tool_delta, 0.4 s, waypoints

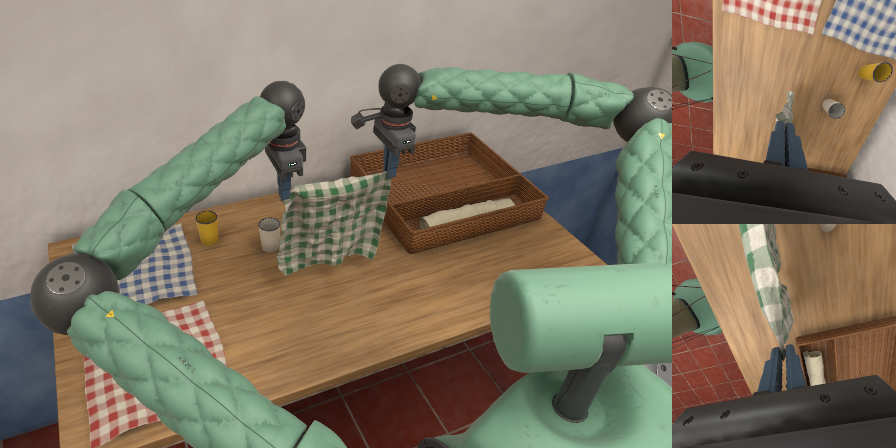R 149 700 1069, 0 100 0, -39 0 92, 7. L -87 699 970, 0 100 0, -39 -1 92, 2. Base. Camera 1019, 2 63 78, 100 -4 0

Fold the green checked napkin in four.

R500455501500500500498 L500455501501500500501 B500500500
